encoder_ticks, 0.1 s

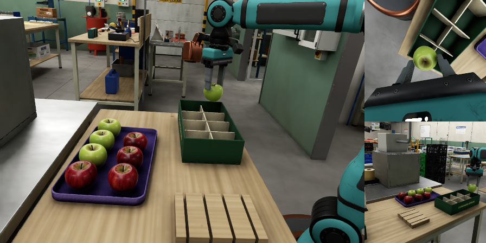R joints 28 -13 107 0 85 14, 474 -218 1008, 0 0 -100, 66 75 1, 59. Camera 591 675 1238, -2 -92 -39, -100 -1 8
2366,1905,3266,2052,3019,2204,59

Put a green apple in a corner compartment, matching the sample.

2376,1903,3276,2051,3012,2198,57
